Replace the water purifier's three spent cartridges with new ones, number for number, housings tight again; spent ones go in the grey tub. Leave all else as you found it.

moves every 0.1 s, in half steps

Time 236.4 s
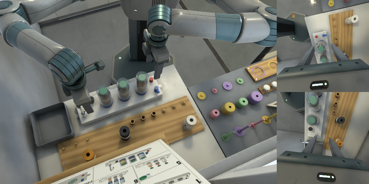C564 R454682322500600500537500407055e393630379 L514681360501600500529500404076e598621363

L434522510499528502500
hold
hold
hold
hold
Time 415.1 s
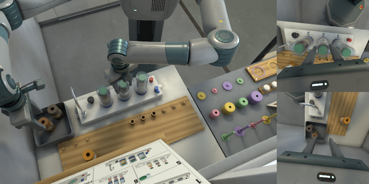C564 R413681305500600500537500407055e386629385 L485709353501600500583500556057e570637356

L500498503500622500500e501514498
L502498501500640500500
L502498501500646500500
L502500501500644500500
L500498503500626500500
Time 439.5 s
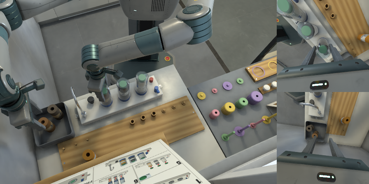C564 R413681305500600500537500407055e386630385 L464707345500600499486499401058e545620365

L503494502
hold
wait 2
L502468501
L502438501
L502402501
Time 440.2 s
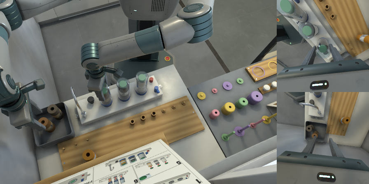C564 R413682305500600500537500407055e387630385 L464703344500600499486499401058e545618366

L503384502
L503374502
L505370504
L520376510
R506498505 L539386518500502500500
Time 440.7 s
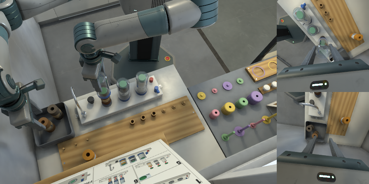C564 R413681305500600500537500407055e387630385 L465680345500600499486499401058e546607370

R529500522 L574418532500504500500
R555500540 L604450542500506500500
R585502563 L625476551503506500500
R604504578 L635490553503506500500
R616506589e490496510 L637496555503506500500
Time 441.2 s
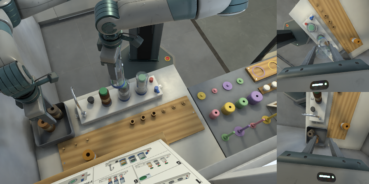C564 R423682313499600499537500407055e384630387 L483670352499600499483499401058e566597372

R621508593e496494505 L637498555501508498500
R622510594501498498500e504492498 L639498556501508498500
R622514594e513494490 L639498556501508498500
R621524593 L639500556501506498500
R617538590 L634502552501506498500
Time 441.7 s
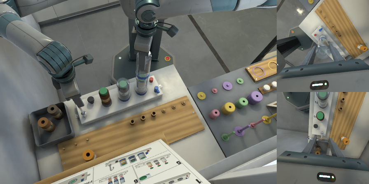C564 R446685330499600499538499407055e384628388 L509669362499600499478499402058e594594375

R610556584 L617504547501506498500
R598572575 L595506540
R573582556 L562506527
R546580535 L533504516501502498500
R524558518 L512500507
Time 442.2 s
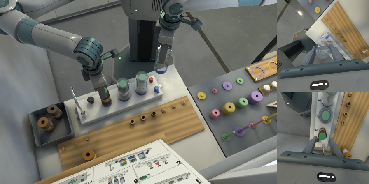C564 R463698344499600499538500407055e388633383 L527671369500600499475499403058e610595380

hold
hold
hold
hold
L502498501
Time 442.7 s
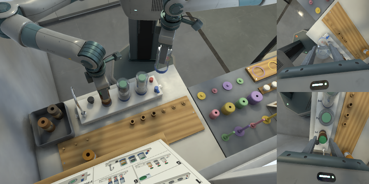C564 R464703344500600500538500407055e388635382 L527671370500600499475500403058e611595380

hold
hold
R500498503
R499500502 L500498500
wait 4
R500496503
R502496504502500501470
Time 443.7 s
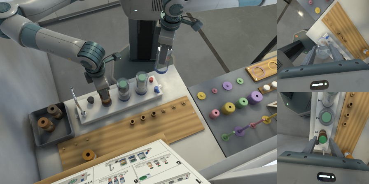C564 R464703344500600500538500407055e388635382 L527671369500600500475500403058e610595380

hold
hold
hold
R502494501
R504472495e506482499
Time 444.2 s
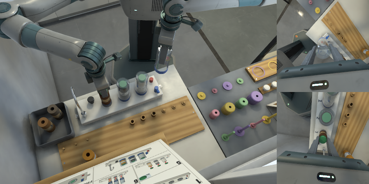C564 R464703344500600501538501407033e388635382 L527671369500600500475500403058e610595380

R507450485
R521444453
R534458420
R545494396
R549530384
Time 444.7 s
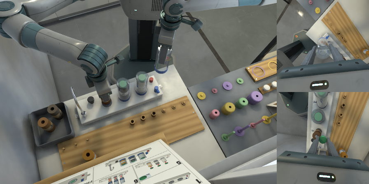C564 R468695334500600502538501407033e396631378 L527671369500600499475499403058e610595380

R546566387
R544590393e577552446
R539606399e576558450
R539612404
R537616405
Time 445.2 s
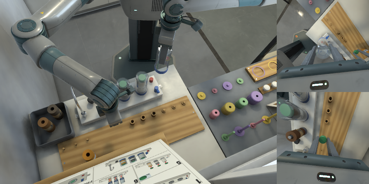C564 R477711313500600502538502407033e412640367 L527671369500600499475500403058e610595380

R537618410
R532618426
R523612447
R513590470e537552488
R505564486
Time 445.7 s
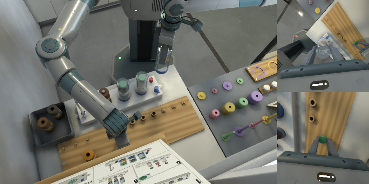C564 R483733299499600502538502407033e425654361 L527671369500600500475500403058e610595380

R501536496
hold
hold
hold
hold
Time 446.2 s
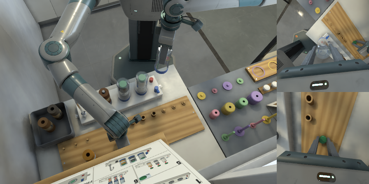C564 R483738298500600500538501407033e426656360 L527671369500600500475500403058e611595380

hold
R500498503500500500519
hold
hold
hold
R500482503
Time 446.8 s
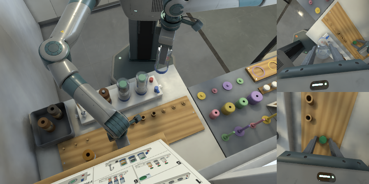C564 R483738299500600501538501407052e426656360 L527671369500600500475500403058e611595380

R498454506
R493420520498500499503
R484394541
R477382563500500500503
R469382580e434430530
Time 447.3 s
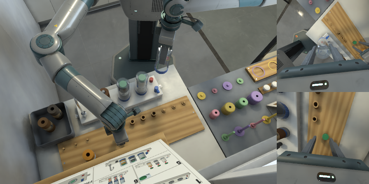C564 R481724303500600500538500407058e420648363 L527671369500600500475500403058e611595380

R466384587502500501503e433430534
R465386592e432432539
R463392598e432440543
R461400604e427448550
R456418613e423456554 L500498503
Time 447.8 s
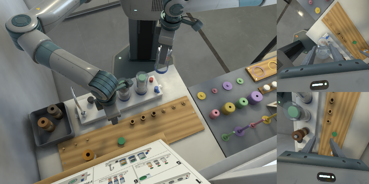C564 R474703320500600499538499407061e405635371 L527671369500600500475500403058e611595380

R452442625
R452484625503502500503
R458532611
R470566582
R482582549
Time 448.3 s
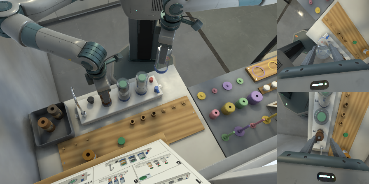C564 R465701342500600499537499407064e390634381 L527671369500600499475500403058e611595380

R493572525
hold
R501520506
hold
hold
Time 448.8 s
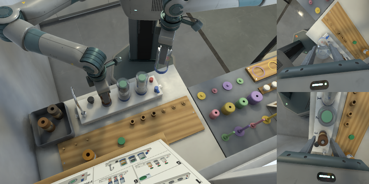C564 R464710344500600500537500407064e388639382 L527671369500600500475500403058e610595380

hold
hold
R502498501
R503498500497500500470
hold
hold
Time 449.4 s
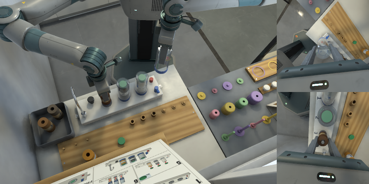C564 R464710344500600500537500407043e388639382 L527671369500600499475500403058e610595380

R502500501500500500500
R502494501
R502468501
R500434503e504462505
R500398503
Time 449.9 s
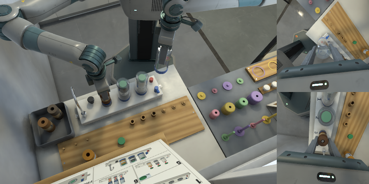C564 R464705344500600500537500407043e388637382 L527671369500600500475500403058e610595380

R500374503
R502364501
R495362496
R475370483
R448382465
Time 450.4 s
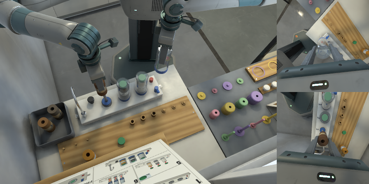C564 R462680343500600500537500407043e389625384 L527671369500600500475500403058e610595380

R420402446e490468523
R398424432e486480522
R386450422
R379472417
R378498416
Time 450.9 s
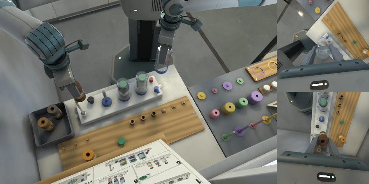C564 R442667328501600500537500407043e386621389 L527671369500600499475500403058e610595380

R381524419
R392560427
R405590437e486548495
R417612444
R425620450
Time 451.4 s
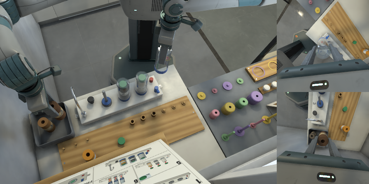C564 R422681314500600501537500407043e383628388 L527671369500600499475500403058e610595380

R436610459
R450592467
R469560478
hold
hold
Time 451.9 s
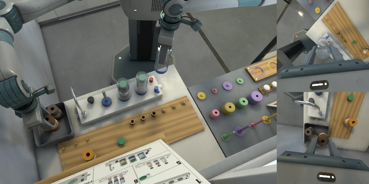C564 R414696309500600500537500407043e382637387 L526671369500600500475500403058e611595380

hold
hold
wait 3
R505496504
hold
hold
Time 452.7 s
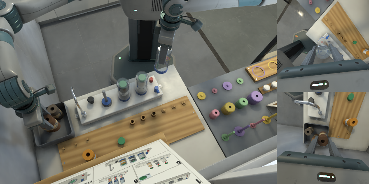C564 R414696309500600500537500407043e382637387 L527671369500600500475500403058e610595380

hold
hold
R500524503
R500556503e498526496
R500594503e496542495
R500614503e496552495
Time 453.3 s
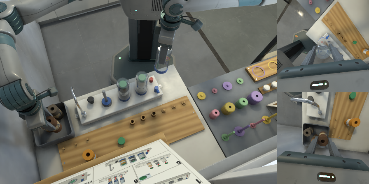C564 R414703309500600500537500407043e381640387 L527671369500600499475500403058e610595380

R500614503e497550498
R502598504
R503570502498500499500
R503548502498500499515
R502524501
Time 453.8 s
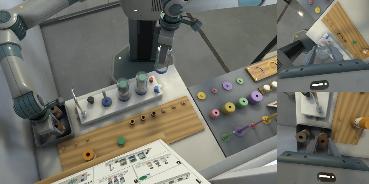C564 R414722309500600500537500407048e380648387 L527671369500600500475500403058e611595380

hold
R502502501
hold
hold
hold
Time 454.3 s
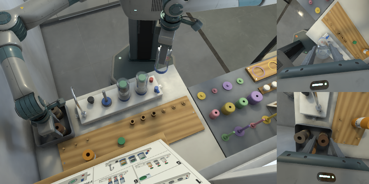C564 R414723309500600500537499407058e380649387 L527671369500600500475500403058e611595380

R503470502
R506442499
R525418484
R550418465500500500504
R578440444
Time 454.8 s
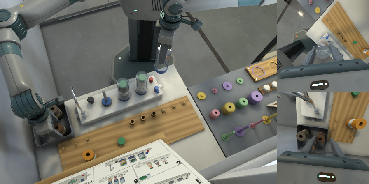C564 R418713306501600499537499407062e382645385 L526671369500600499475500403058e611595380

R598466429e599482420
R608488422e614492414
R610496418499500502504e625494417
R612498417
R609500420
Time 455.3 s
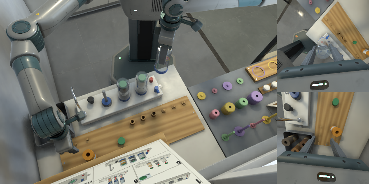C564 R439710290500600500537500407066e403643371 L527671369500600500475500403058e610595380

R596498430
R578500444
R551498466
hold
hold
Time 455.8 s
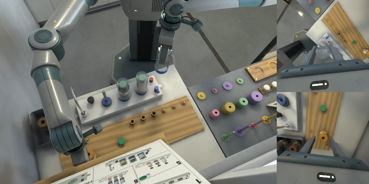C564 R451710281500600500537500407066e422644362 L527671369500600500475500403058e610595380

R502498501
R502498501500498500500
hold
hold
hold
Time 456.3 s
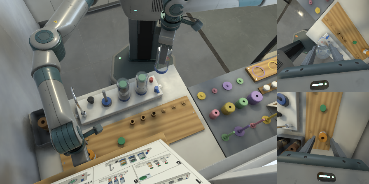C564 R452710281500600500538500407066e423644362 L527671369500600500475500403058e611595380

R499522502500502500500
R497546500
R497564500
R497564500
R499544502
